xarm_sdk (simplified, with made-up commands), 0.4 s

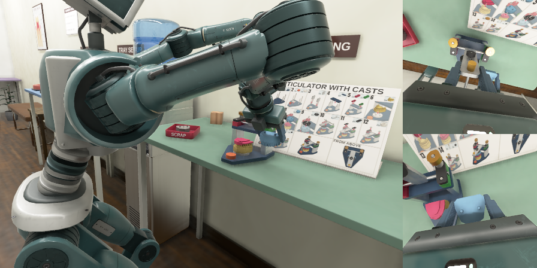R 506 -141 109, 60 24 -76, 39 -92 1, 62. L 534 -4 241, -1 0 -100, 41 -91 0, 40. Base. Camera -4 -703 313, 41 87 -28, 91 -42 4
right.set_servo_cartesian([505.9, -140.6, 108.8, 179.5, -40.2, 23.0])
right.set_gripper_position(479)
left.set_servo_cartesian([534.3, -4.0, 240.9, -180.0, 0.6, 24.4])
left.set_gripper_position(311)
base.move(0.0, 0.0, 0.0)

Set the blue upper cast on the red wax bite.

right.set_servo_cartesian([476.4, -53.5, 107.0, 180.2, -40.2, 24.0])
right.set_gripper_position(449)
left.set_servo_cartesian([534.7, -3.9, 240.0, -180.0, 0.5, 24.4])
left.set_gripper_position(299)
base.move(-0.3, 0.1, 0.0)
